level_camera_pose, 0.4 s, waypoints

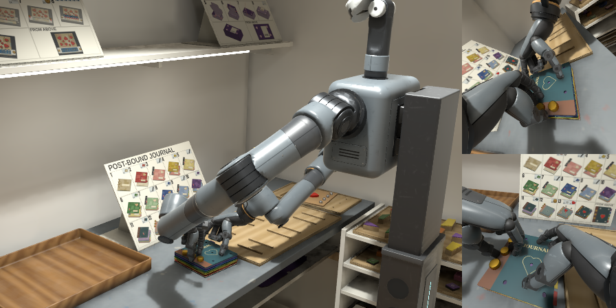R -36 760 1618, -37 85 -37, -66 4 75, 55, tips 20 -2 124, 28 95 125, 6 44 74, -13 41 65. L -90 756 1560, 3 100 6, -27 6 -96, 22, tips 17 -26 124, 25 -68 125, 6 -60 124, -13 -40 66. Base. Camera 806, 1 27 96, 100 -3 0
R491690654463585463434504575055t500500500i500500500m500500500r500500500 L478689640503600506473506404022t500500500i500500500m500500500r500500500 B500500500

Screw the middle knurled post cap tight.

R491692655464586464435504575052t496501500i500498500r500500499 L477692639502600504473504404007i499510500m500498500 B500500501
